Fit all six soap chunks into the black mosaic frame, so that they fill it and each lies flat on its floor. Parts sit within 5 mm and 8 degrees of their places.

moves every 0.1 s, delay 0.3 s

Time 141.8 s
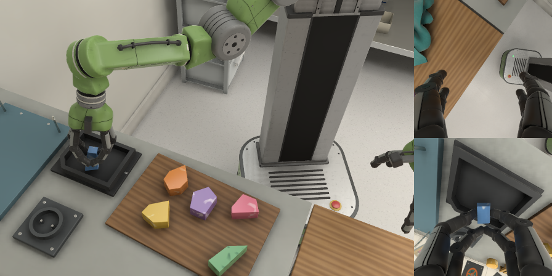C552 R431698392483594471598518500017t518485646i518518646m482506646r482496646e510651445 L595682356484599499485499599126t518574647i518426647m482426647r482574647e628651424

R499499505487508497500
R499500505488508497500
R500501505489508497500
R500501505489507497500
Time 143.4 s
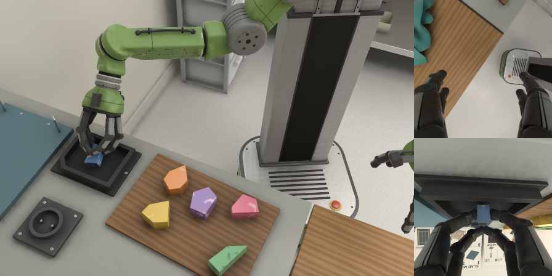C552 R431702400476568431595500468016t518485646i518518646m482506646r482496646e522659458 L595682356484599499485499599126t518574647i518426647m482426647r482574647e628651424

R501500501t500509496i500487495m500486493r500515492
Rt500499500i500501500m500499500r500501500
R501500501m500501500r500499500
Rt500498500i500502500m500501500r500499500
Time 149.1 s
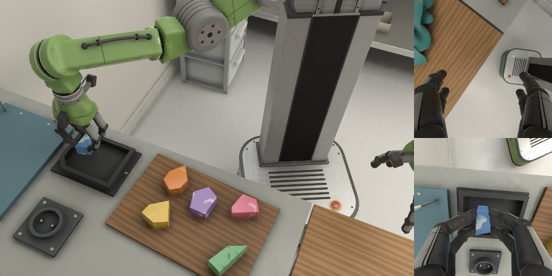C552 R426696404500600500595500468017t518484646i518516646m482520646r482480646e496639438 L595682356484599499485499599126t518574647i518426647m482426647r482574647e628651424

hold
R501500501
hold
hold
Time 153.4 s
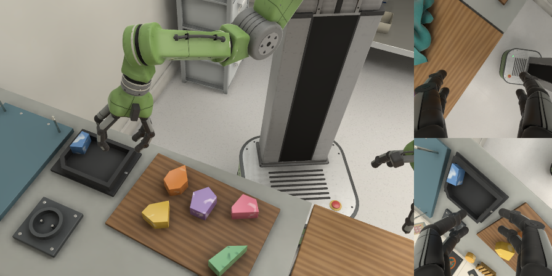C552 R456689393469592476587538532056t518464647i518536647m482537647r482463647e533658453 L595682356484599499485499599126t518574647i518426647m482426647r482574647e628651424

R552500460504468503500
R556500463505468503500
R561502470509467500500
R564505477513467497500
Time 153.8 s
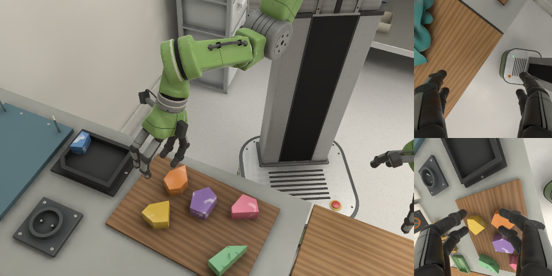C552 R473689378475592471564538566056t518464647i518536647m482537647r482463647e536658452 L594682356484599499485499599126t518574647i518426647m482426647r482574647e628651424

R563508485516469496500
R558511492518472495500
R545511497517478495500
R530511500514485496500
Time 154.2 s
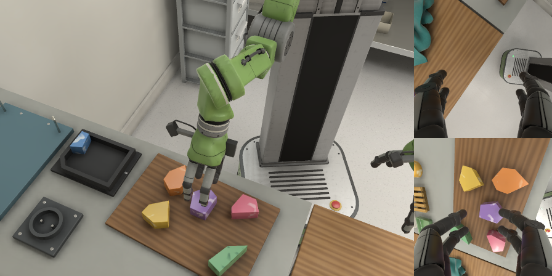C552 R499690364487596475524528593057t518464647i518536647m482537647r482463647e537657446 L595682356484599499485499599126t518574647i518426647m482426647r482574647e628651424

R516508500509492497500
R506505500504497498500
R502503501
hold
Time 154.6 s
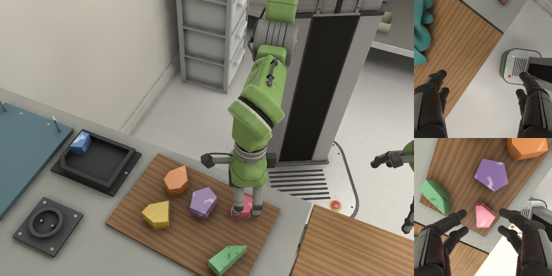C552 R519695362498600496493504600057t518464647i518536647m482537647r482463647e538653437 L595682356484599499485499599126t518574647i518426647m482426647r482574647e628651424

hold
hold
hold
hold
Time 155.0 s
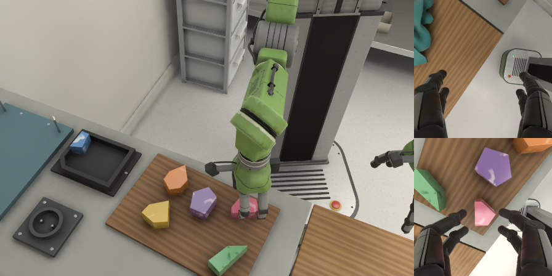C552 R520697362500600500490500600057t518464647i518536647m482537647r482463647e538652435 L595682356484599499485499599126t518574647i518426647m482426647r482574647e628651424

hold
R500504501t500505500i500495500m500495500r500505500
R499509501
R500512501t500505500i500495500m500495500r500505500
R500512501t500505500i500495500m500495500r500505500
R501509501t500505500i500495500m500495500r500505500
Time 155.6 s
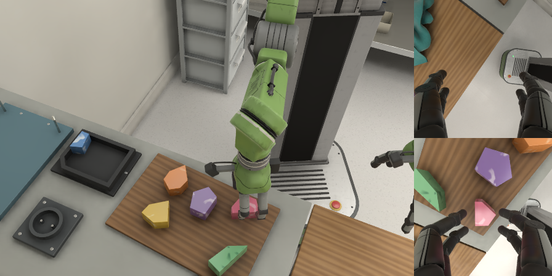C552 R520698362500600500491500600052t518466647i518534647m482535647r482465647e538653435 L595682356484599499485499599126t518574647i518426647m482426647r482574647e628651424

R501505501t500505500i500495500m500495500r500505500
Rt500505500i500495500m500495500r500505500
Rt500505500i500495500m500495500r500505500
Rt500505500i500495500m500495500r500505500
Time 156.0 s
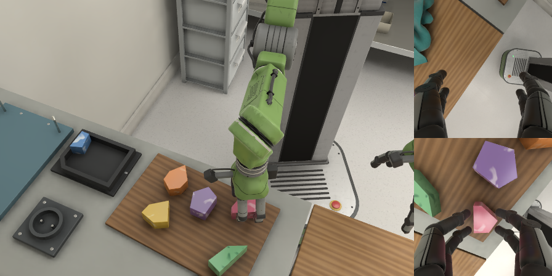C552 R520703362500600500491500600042t518472647i518529647m482530647r482471647e538654436 L595682356484599499485499599126t518574647i518426647m482426647r482574647e628651424

Rt500505500i500495500m500499500r500502500
Rt500501500i500499500m500498500
Rt500505498i500493498m500491497r500509497
R501494501t500510496i500486495m500483495r500516495
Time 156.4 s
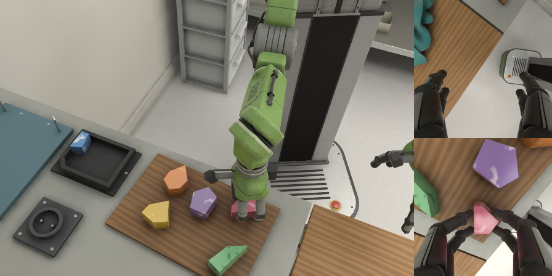C552 R520704362500600500490500600030t518477647i518524647m482525647r482475647e538655436 L595682356484599499485499599126t518574647i518426647m482426647r482574647e628651424

R501487501t500513495i500481493m500479493r500520493
R500479501499500500500
R499473501498501501500i500483494
R495470502493507502500
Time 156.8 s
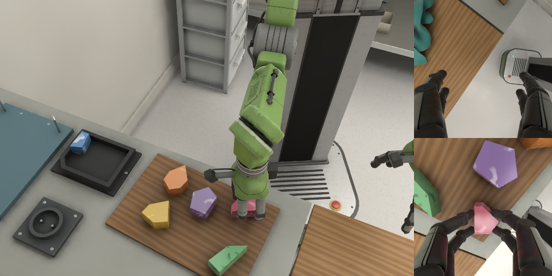C552 R520702362500600500490500600027t518479646i518522646m482524647r482477646e538654436 L595682356484599499485499599126t518574647i518426647m482426647r482574647e628651424

R490471503489514502500
R481477505485523501500
R474484506482532500500
R469492507482537499500
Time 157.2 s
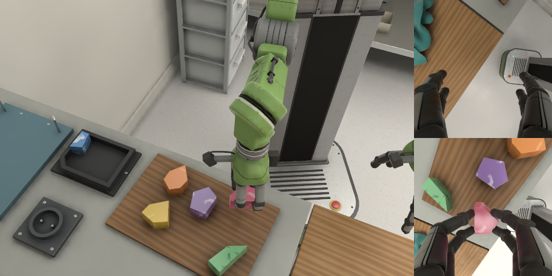C552 R518691362498600492498508600026t518479646i518521646m482524647r482477646e538652437 L595682356484599499485499599126t518574647i518426647m482426647r482574647e628651424

R466497508484539497500
R465500510488539495500
R465500510491539493500e497505504 Le500499499
R465500511493539491500
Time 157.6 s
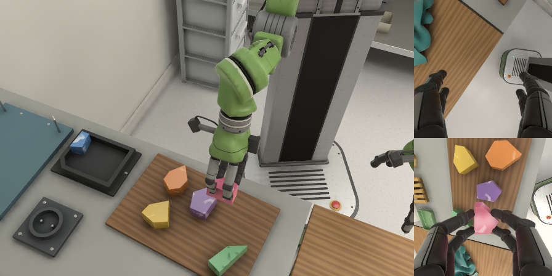C552 R506685364489595470544531584026t518479646i518521646m482524647r482477646e539655448 L595682356484599499485499599126t518574647i518426647m482426647r482574647e628651424

R466499513494539490500
R467499516494539490500
R468499517493539491500
R470499520493539491500
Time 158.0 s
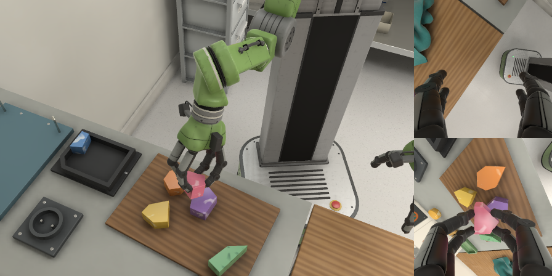C552 R488685369481593467590530533026t518479646i518521646m482524647r482477646e537656451 L595682356484599499485499599126t518574647i518426647m482426647r482574647e628651424

R472498523493539491500
R474499524493539491500
R475499523492539492500
R476499524492539492500
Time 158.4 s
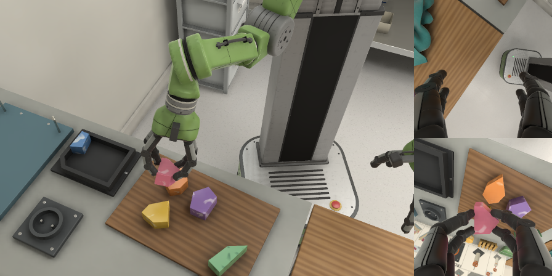C552 R475685376476592470596518481026t518479646i518521646m482524647r482477646e536655451 L595682356484599499485499599126t518574647i518426647m482426647r482574647e628651424

R477498525492539492500
R478499524492539491500
R477499522492539491500
R474502520495539488500e481495490 Le500499499
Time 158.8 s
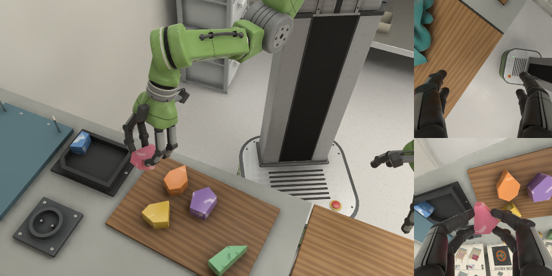C552 R464685387472592474570501429026t518479646i518521646m482524647r482477646e535654453 L595682356484599499485499599126t518574647i518426647m482426647r482574647e628651424

R471506517499539485500
R470511514503538483500
R472514512505535482500
R479514510506527484500
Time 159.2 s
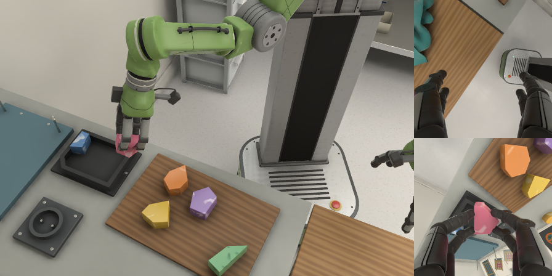C552 R453686396475595481517485403026t518479646i518521646m482524647r482477646e530652452 L595682356484599499485499599126t518574647i518426647m482426647r482574647e628651424

R487512507507518488500
R494509504505509493500
R499506502502503497500
R502504502
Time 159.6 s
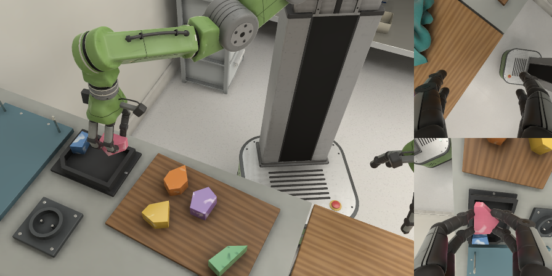C552 R442694401497600498466497406026t518479646i518521646m482524647r482477646e510642442 L594682356484599499485499599126t518574647i518426647m482426647r482574647e628651424

hold
hold
R500499501500500500500
hold
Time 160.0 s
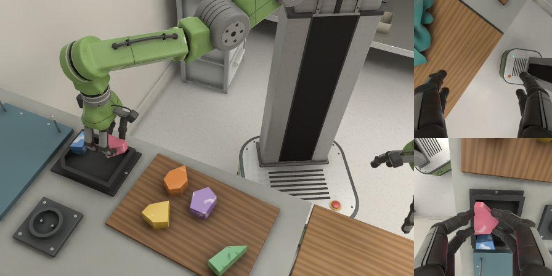C552 R442696402500600500463500407026t518479646i518521646m482524647r482477646e508641441 L595682356484599499485499599126t518574647i518426647m482426647r482574647e628651424

hold
hold
hold
hold
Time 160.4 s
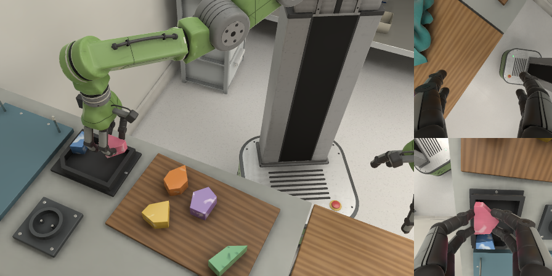C552 R441696402500600500463500407026t518479646i518521646m482524647r482477646e508641441 L594682356484599499485499599126t518574647i518426647m482426647r482574647e628651424

R501500501
R501502501499499500500
R501504501
R501505501
R501504501
R501505501
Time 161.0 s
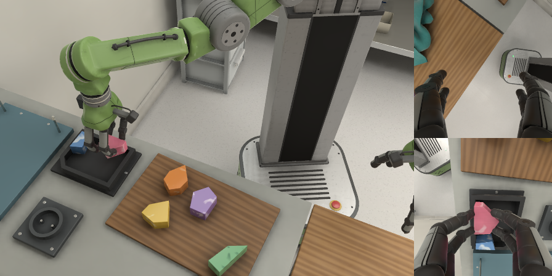C552 R442697402500600500464500407026t518479646i518521646m482524647r482477646e508642441 L595682356484599499485499599126t518574647i518426647m482426647r482574647e628651424

R503507502
R504508502
R503506502
R502503501
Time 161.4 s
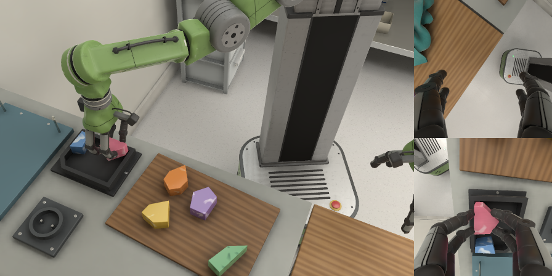C552 R442699402500600500464500407026t518479646i518521646m482524647r482477646e508642441 L595682356484599499485499599126t518574647i518426647m482426647r482574647e628651424

hold
hold
hold
R501500501t500506498i500491497m500490497r500510497
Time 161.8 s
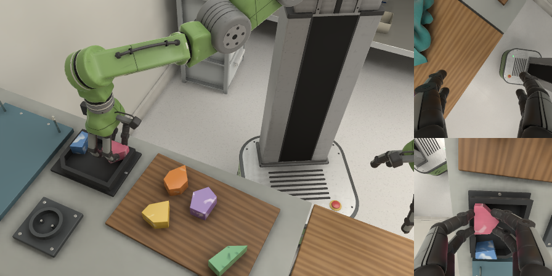C552 R442703402500600500464500407026t518479646i518521646m482524647r482477646e509644441 L595682356484599499485499599126t518574647i518426647m482426647r482574647e628651424

Rt500499500i500499500m500499500r500501500
Ri500501500m500501500r500499500
Rt500499500i500501500m500501500r500499500
Rt500498500i500502500m500502500r500498500
R502498501t500497500i500503500m500502500r500498500
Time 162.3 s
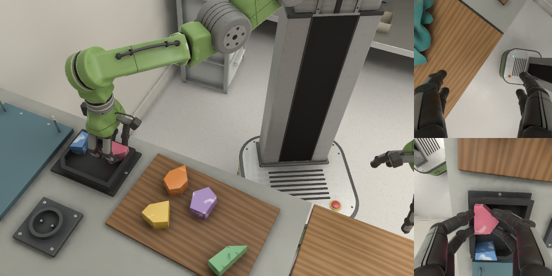C552 R442703402500600500464500407028t518478646i518522646m482525647r482476647e509644441 L595682356484599499485499599126t518574647i518426647m482426647r482574647e628651424

R504495499497502504500t500491500i500509500m500508500r500492500
R507490495494506509500t500486500i500513500m500512500r500487500
R514484485489513513500t500485500i500515500m500514500r500485500
R522480475484520515500i500511500
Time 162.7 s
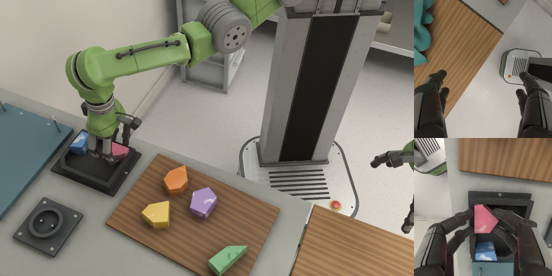C552 R443702401498600498463497407037t518473646i518527646m482529647r482472647e511645442 L595682356484599499485499599126t518574647i518426647m482426647r482574647e628651424

R530478465480528511500t500495500
R534479457479532504500t500498500
R534486453483534494500
R533494452489534486500e496493481 Le500499499
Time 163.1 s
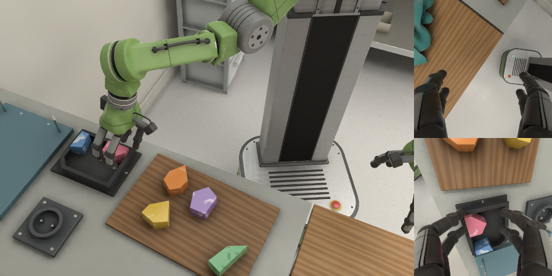C552 R449696393478596484445474420065t518459646i518540647m482542647r482459647e522649447 L595682356484599499485499599126t518574647i518426647m482426647r482574647e628651424

R531503453498533481500
R528510457506530478500
R522510467512524481500
R515508478514516485500
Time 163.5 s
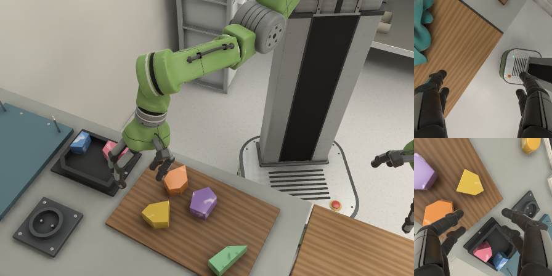C552 R465692369480596479408474470068t518458646i518542647m482543647r482458647e526646441 L595682356484599499485499599126t518574647i518426647m482426647r482574647e628651424

R508505490510508491500
R504503498504503496500
R502502502
R501500502500500499500
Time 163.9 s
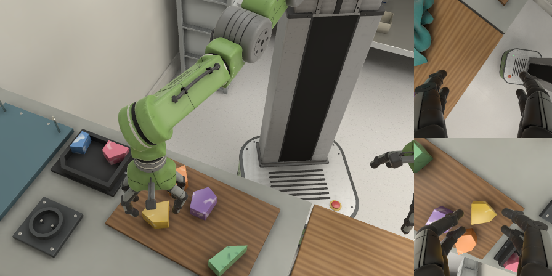C552 R471696359498600498400498492068t518458646i518542647m482543647r482458647e518637425 L594683356484599499485499599126t518574647i518426647m482426647r482574647e628651424

hold
hold
R501500500
hold
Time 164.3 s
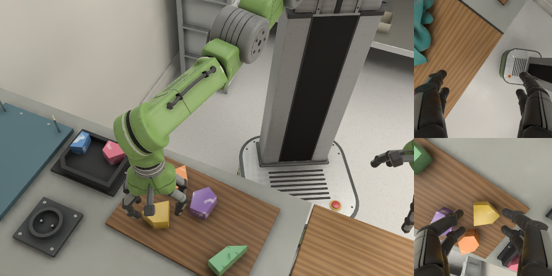C552 R472697359501600501400501494068t518458646i518542647m482543647r482458647e516635422 L595682356484599499485499599126t518574647i518426647m482426647r482574647e628651424

hold
hold
hold
R500503502499500501500t500503500i500497500m500498500r500503500
R500508501t500505500i500495500m500495500r500505500
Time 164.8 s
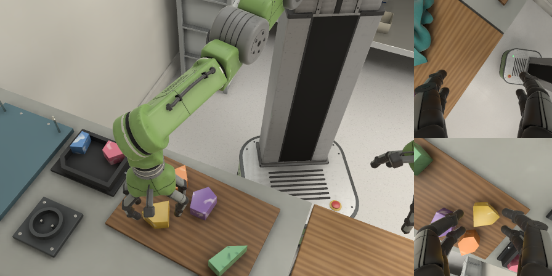C552 R472697358501600501400501494068t518458646i518542647m482543647r482458647e516635422 L595682356484599499485499599126t518574647i518426647m482426647r482574647e628651424

R501511501t500505500i500495500
R501511501t500505500i500495500m500495500r500505500
R501509501t500505500i500495500m500495500r500505500
R500505501t500505500i500495500m500495500r500505500
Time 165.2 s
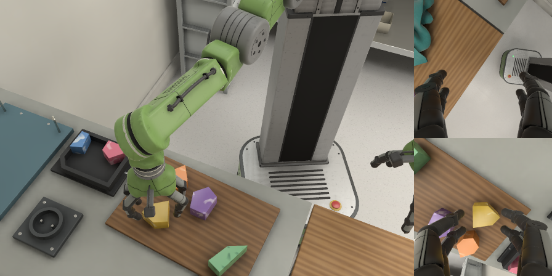C552 R472700359500600500400500494061t518461647i518539647m482540647r482461647e516636422 L595682356484599499485499599126t518574647i518426647m482426647r482574647e628651424

Rt500505500i500495500m500495500r500505500
Rt500505500i500495500m500494500r500505500
Rt500505500i500495500m500494500r500505500
Rt500505500i500495500m500494500r500506500
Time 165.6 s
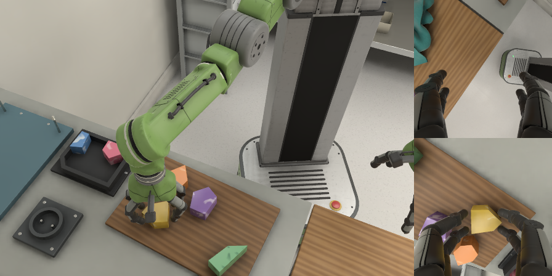C552 R472703358500600500400500493051t518467647i518534647m482535647r482465647e516637422 L595682356484599499485499599126t518574647i518426647m482426647r482574647e628651424

Rt500505500i500495500m500498500r500506500
Rt500499500i500499500m500499499r500500499
Rt500505499i500493499m500490498r500508498
R501498501t500510497i500486496m500483495r500515496
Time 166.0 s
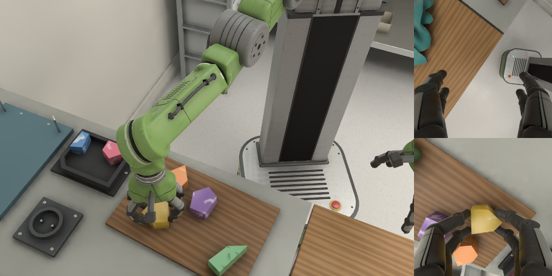C552 R472704359500600500400500494040t518472647i518528647m482530647r482470647e516637422 L595682356484599499485499599126t518574647i518426647m482426647r482574647e628651424

R501493501t500512496i500484495m500481495r500518495
R501487501
R501479502499500501500
R500472503497499502500t500508498i500488497m500486497r500513497
R495470510493495506500t500510497i500486496m500484495r500515496
